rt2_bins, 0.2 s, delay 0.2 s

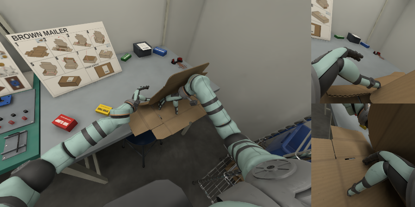R 460 -255 819, -20 13 -97, 64 76 -3, 79, tips 12 -6 104, 18 85 105, 6 85 106. L 553 -187 872, 5 -96 -28, -100 -2 -9, 80, tips 20 3 104, 18 -89 104, 3 -89 105. Base. Head -22 40. Camera 175 -30 1296, 57 -29 -77, -37 -93 8

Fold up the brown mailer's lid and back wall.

0 128 128 128 128 128 128 0 128 128 128 128 128 128 127 128 128 153 147 139 143 129 143 0 130 118 134 128 129 128 128 126 128 128 128 128 128 128
